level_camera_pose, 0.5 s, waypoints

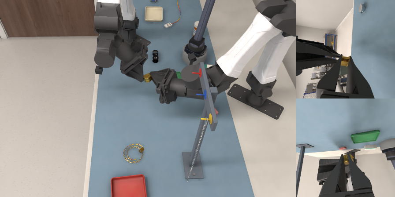R -15 713 668, 71 69 -8, 1 11 99, 11. L 31 709 678, -87 29 39, 27 96 -12, 17. Camera 1624, 1 78 63, 100 -2 0
R496678417571569492501511599011 L508677419413529539527596488017

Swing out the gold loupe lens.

R496679418571570489507508599000 L508677419413530539527596487007
